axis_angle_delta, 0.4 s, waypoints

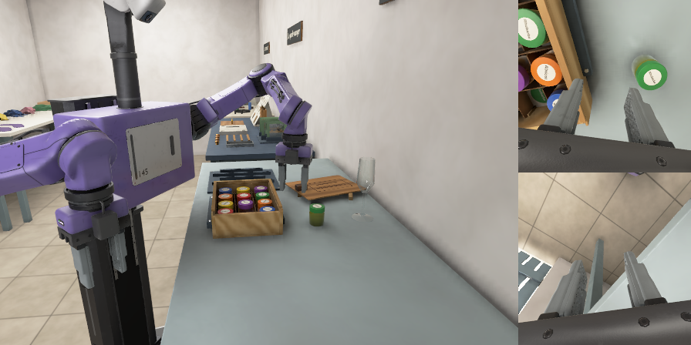R 320 -360 108, 0 0 -100, 24 97 0, 46. L 465 165 105, -1 0 -100, 99 16 -1, 51. Base. Camera 773 -690 434, -42 86 -30, 90 43 -1

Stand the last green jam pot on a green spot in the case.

right position: -0.1 0.0 0.0; rotation: 0.51 -0.85 -0.14 0.3
left position: 6.5 2.4 -1.1; rotation: 0.00 -0.04 1.00 11.4
base: 0.0 0.0 -0.1
